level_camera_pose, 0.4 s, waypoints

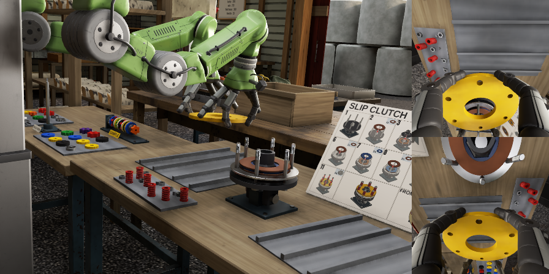R 91 225 1237, -10 98 15, -80 1 -60, 50, tips 20 -33 147, 18 33 147, -18 103 128, -18 -103 128. L 10 228 1343, 9 99 -13, 80 0 60, 50, tips 20 32 147, 18 -34 147, -18 -102 130, -18 103 128. Base. Camera 1250, 1 22 98, 100 -6 0
R523556559490598515420501440050t500500500i500500500m500500500r500500500 L503557586509599487580500560050t500500500i500500500m500500500r500500500 B500500500

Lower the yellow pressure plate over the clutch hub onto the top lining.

R545554530488598515421500438035t499502500i500497500m500499500 L527554552511598485580500560035t498499500i500505500m500497497
